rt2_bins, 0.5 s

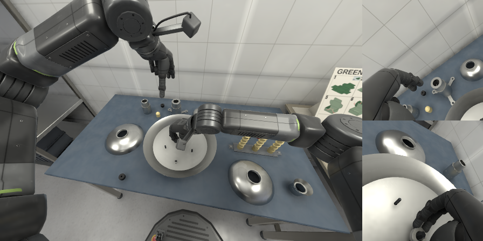R 432 85 108, 0 1 -100, 50 87 1, 18, tips 16 28 125, 24 60 125, 7 63 125, -10 43 56, -22 42 51. L 500 130 340, 0 0 -100, -100 0 0, 96, tips 15 12 123, 23 -106 124, 6 -106 125, -10 -40 67, -22 -39 60. Base. Head 10 39. Camera 153 16 553, 66 13 -74, 17 -98 -3

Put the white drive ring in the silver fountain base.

0 128 128 122 128 128 128 246 128 128 128 128 128 128 128 128 128 128 128 128 128 128 128 128 128 128 128 128 128 0 128 128 128 128 128 128 128 128 128 128 128 128 128 128 128 128 128 128 128 128
